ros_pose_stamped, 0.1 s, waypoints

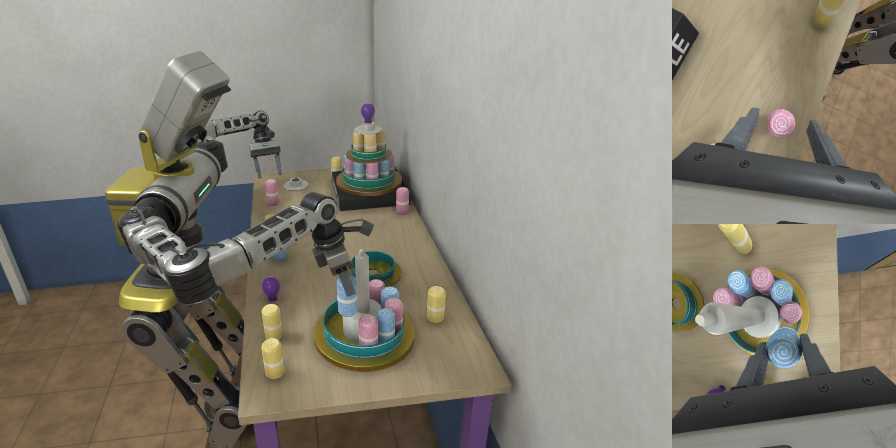R 513 -215 1013, 24 9 -97, 35 -94 0, 44. L 116 597 928, 22 -45 -87, -90 -44 0, 68. Base. Camera 651 -1176 1707, -14 86 -48, 99 14 -5
right_pose: {position: {x: 0.5129, y: -0.2153, z: 1.0130}, orientation: {x: -0.976, y: -0.176, z: -0.126, w: 0.022}}
right_gripper: {position: 0.0438}
left_pose: {position: {x: 0.1163, y: 0.5967, z: 0.9284}, orientation: {x: 0.819, y: -0.513, z: 0.218, w: 0.138}}
left_gripper: {position: 0.0678}
base: {forward: 0.0000, left: 0.0000, turn_left: 0.000}

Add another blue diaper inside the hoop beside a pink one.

right_pose: {position: {x: 0.5129, y: -0.2153, z: 1.0004}, orientation: {x: -0.976, y: -0.176, z: -0.126, w: 0.022}}
right_gripper: {position: 0.0402}
left_pose: {position: {x: 0.1162, y: 0.5966, z: 0.9288}, orientation: {x: 0.821, y: -0.509, z: 0.219, w: 0.137}}
